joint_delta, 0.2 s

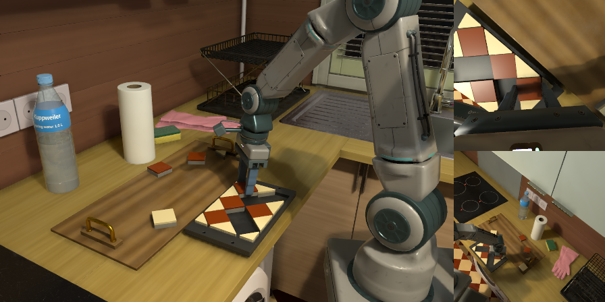R joints 38 12 -1 127 10 39 -71, 372 -228 42, 11 5 -99, 40 -92 0, 49. Torso joints 488. Base. Camera 320 667 559, 10 -90 -43, -99 -12 2

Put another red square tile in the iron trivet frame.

R500502500497500500500490 B500500500
